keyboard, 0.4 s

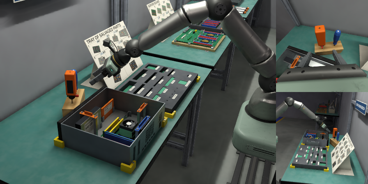R -170 597 1191, -77 64 3, 4 0 100, 72. Base. Camera 800, 2 49 87, 100 -3 0

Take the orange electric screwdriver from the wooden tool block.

> a39 f14 w4 j1
